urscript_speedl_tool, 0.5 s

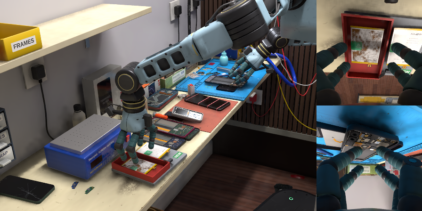R 276 601 1543, -71 70 6, -9 0 -100, 21, tips 19 -18 131, 19 19 131, -19 18 131, -19 -18 131. L -87 587 972, 0 100 0, 49 0 87, 65, tips 19 41 125, 19 -41 124, -19 -41 124, -19 40 124. Base. Camera 645, -2 42 91, 100 5 0

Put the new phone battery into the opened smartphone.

speedl(in_tool([0.000, 0.000, 0.000, 0.00, 0.00, 0.00]), a=5) # right
rq_move(211) # right
set_thumb([0.000, 0.004, 0.000]) # right
set_index([0.000, -0.004, -0.002]) # right
set_middle([0.000, 0.000, 0.000]) # right
set_ring([0.000, 0.000, 0.000]) # right
speedl(in_tool([-0.007, 0.065, -0.008, 0.00, -0.01, -1.04]), a=5) # left
rq_move(86) # left
set_thumb([0.000, 0.010, 0.011]) # left
set_index([0.000, -0.007, 0.012]) # left
set_middle([0.000, -0.011, 0.011]) # left
set_ring([0.000, 0.010, 0.012]) # left
set_base([0.000, 0.000, 0.000])
